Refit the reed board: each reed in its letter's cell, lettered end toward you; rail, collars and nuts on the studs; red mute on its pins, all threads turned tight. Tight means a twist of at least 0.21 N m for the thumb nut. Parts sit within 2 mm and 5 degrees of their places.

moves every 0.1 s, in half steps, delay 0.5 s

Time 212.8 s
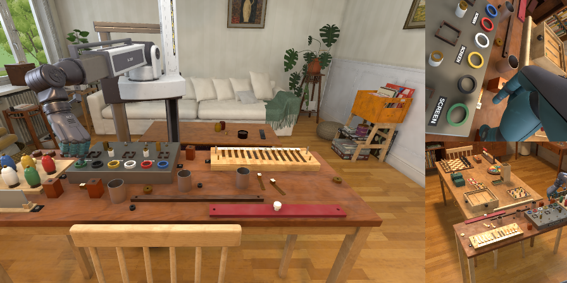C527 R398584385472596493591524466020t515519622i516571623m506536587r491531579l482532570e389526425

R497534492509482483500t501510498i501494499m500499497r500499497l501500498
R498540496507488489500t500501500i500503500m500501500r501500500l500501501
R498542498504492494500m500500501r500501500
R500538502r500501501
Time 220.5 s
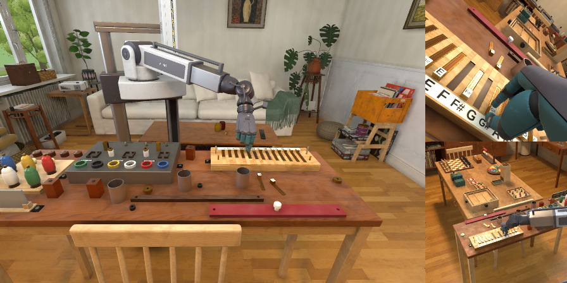C527 R538599435500600501501501400000t515538622i516562622m507533570r492529564l483531556e511543478

Rt500498500i499503501
Rt500491500i499507501m500500504r500500503l500500502
Rt500489500i499507500m500501506r499501506l499500508
Rt500488500i500504500m500502511l500499509
Rt500491500i500501500m500501506l499501507
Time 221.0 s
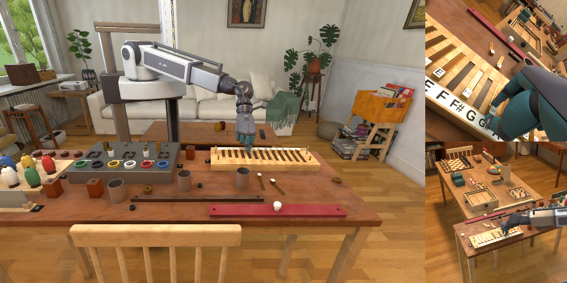C527 R538599434502600501501501400000t515535622i516564622m507533570r492529564l483531556e510543478

Rt500494500i500499500m500500507r500500506l500500503
Rm499501506l500501502
Rr500500505l500501503
Rt500503501r499502504l500501506
Rt500505501m500501502
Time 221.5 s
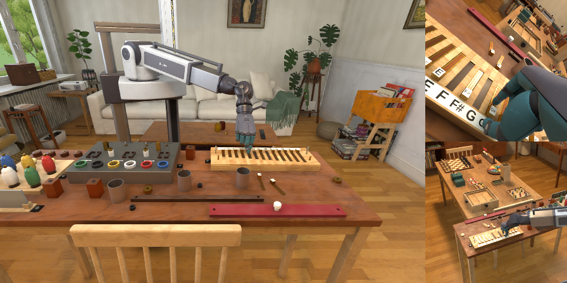C527 R538599434502600501501501400011t515526621i515570623m507534576r492530570l483531562e510543478

hold
R498498500t500505500m500501501
R498478500t500505500
R499454492i500496500
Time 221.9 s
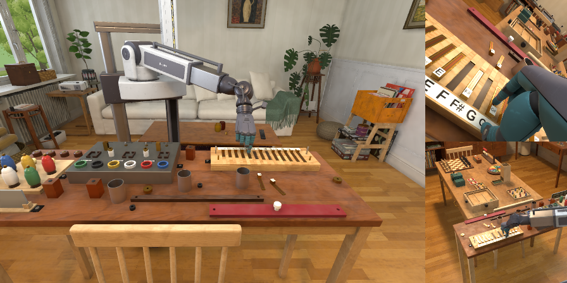C527 R538599434502600501501501400016t515521621i515569623m506535585r492530575l482531565e510543478

R503446460498500500500i500497500
R508454424496500502500t500506498i501492499m500500499r500499498l500500499
R513474397496500502500t500502500i500499500m500500501r500500499l500501501
R516494387496500502500m500500501
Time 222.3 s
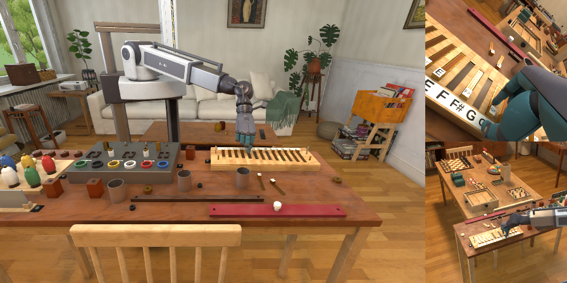C527 R538599434502600501501501400012t515525622i515569623m506536586r491532579l482532570e510543478

R513512389494500499500m500500501
R510528405494500499500t500499500
R505540440
R502544476
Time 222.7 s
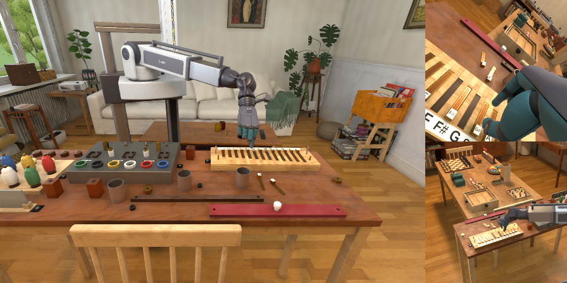C527 R539589426501600500501500400007t515529622i515565623m506536586r491532579l482532570e512535471

R498530496
R498510502
hold
hold
